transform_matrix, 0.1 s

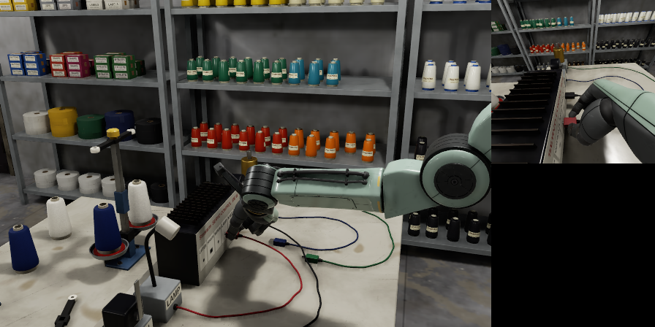R 787 -122 60, 59 -2 -80, -17 -98 -11, 0, tips 13 44 146, 22 73 151, 8 54 76, -14 52 67. Camera 316 767 599, 41 -84 -34, -90 -43 -3
matrix: 0.786 -0.169 0.595 0.787 -0.199 -0.980 -0.016 -0.122 0.586 -0.106 -0.804 0.060; gripper: 0.000; thumb: 0.013 0.044 0.146; index: 0.022 0.073 0.151; middle: 0.008 0.054 0.076; ring: -0.014 0.052 0.067

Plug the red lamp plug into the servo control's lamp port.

matrix: 0.783 -0.157 0.602 0.798 -0.192 -0.981 -0.007 -0.116 0.592 -0.110 -0.798 0.060; thumb: 0.022 0.070 0.135; index: 0.027 0.039 0.135; ring: -0.014 0.052 0.068
